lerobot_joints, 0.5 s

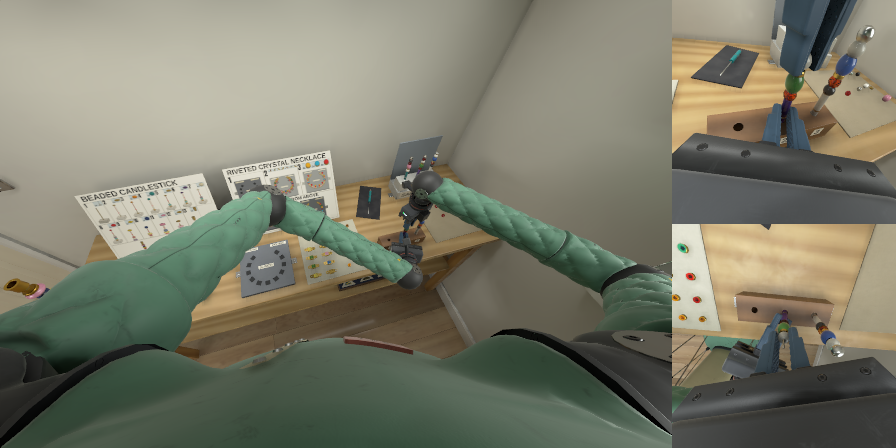R joints 29 55 -50 119 55 -92 20, 597 -299 145, 0 0 -100, 53 -85 0, 15. L joints 60 -3 -121 92 -14 -90 -65, 589 -297 71, 92 -20 -33, -21 -98 0, 10. Torso joints 900. Base. Camera 134 -10 847, 56 -2 -83, -4 -100 0
{"right_j1.pos": 28.7, "right_j2.pos": 54.5, "right_j3.pos": -50.4, "right_j4.pos": 118.7, "right_j5.pos": 55.0, "right_j6.pos": -91.6, "right_j7.pos": 19.7, "right_grip.pos": 13, "left_j1.pos": 59.7, "left_j2.pos": -3.3, "left_j3.pos": -120.7, "left_j4.pos": 92.2, "left_j5.pos": -13.6, "left_j6.pos": -90.4, "left_j7.pos": -64.9, "left_grip.pos": 9, "t1.pos": 899.6, "forward.pos": 0.0, "left.pos": 0.0, "turn_left.pos": 0.0}

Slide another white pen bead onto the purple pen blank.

{"right_j1.pos": 28.7, "right_j2.pos": 54.5, "right_j3.pos": -50.3, "right_j4.pos": 118.6, "right_j5.pos": 55.1, "right_j6.pos": -91.5, "right_j7.pos": 19.6, "right_grip.pos": 27, "left_j1.pos": 59.7, "left_j2.pos": -3.3, "left_j3.pos": -120.7, "left_j4.pos": 92.1, "left_j5.pos": -13.3, "left_j6.pos": -90.2, "left_j7.pos": -64.9, "left_grip.pos": 0, "t1.pos": 899.4, "forward.pos": 0.0, "left.pos": 0.0, "turn_left.pos": 0.0}
